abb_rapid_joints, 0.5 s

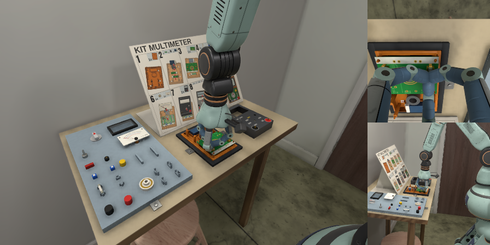R joints 4 33 123 2 18 -74, 385 -31 17, 0 0 -100, 38 92 0, 0, tips 0 -7 131, 6 3 131, -7 4 131. Torso joints 290. Camera 33 255 399, 73 -40 -55, -49 -87 -1
MoveAbsJ [4.5,32.8,122.9,2.2,17.5,-74.0], vmax, fine, tool0;
g_MoveTo 0.0;
Set_thumb [0.0,-7.2,130.9];
Set_index [5.6,3.3,131.2];
Set_middle [-6.6,3.5,130.8];
Set_torso [289.9];

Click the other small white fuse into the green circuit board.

MoveAbsJ [4.4,30.3,123.2,1.7,19.8,-73.4], vmax, fine, tool0;
Set_thumb [0.0,-6.0,131.6];
Set_index [1.7,1.6,130.7];
Set_middle [-3.1,1.9,130.2];
